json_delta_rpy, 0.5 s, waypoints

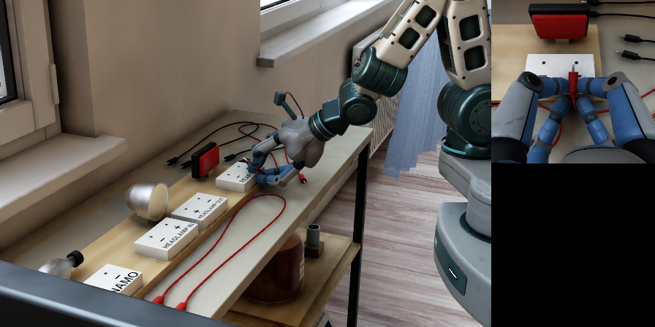R 481 -252 44, 68 -31 -67, -72 -45 -53, 20, tips 0 -20 158, 20 0 158, 0 19 157, -19 0 158. Base. Camera 517 1042 576, 0 -93 -37, -100 0 0

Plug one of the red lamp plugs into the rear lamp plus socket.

{"arm": {"position": {"x": -1.8, "y": 0.7, "z": 0.4}, "rotation": {"roll": 0.1, "pitch": 0.2, "yaw": -0.1}, "grip": 0.00, "thumb": {"thumb_x": 0.0, "thumb_y": 6.2, "thumb_z": -3.1}, "index": {"index_x": -8.2, "index_y": 0.0, "index_z": -4.1}, "middle": {"middle_x": 0.0, "middle_y": -7.4, "middle_z": -2.8}, "ring": {"ring_x": 6.8, "ring_y": 0.0, "ring_z": -3.3}}}
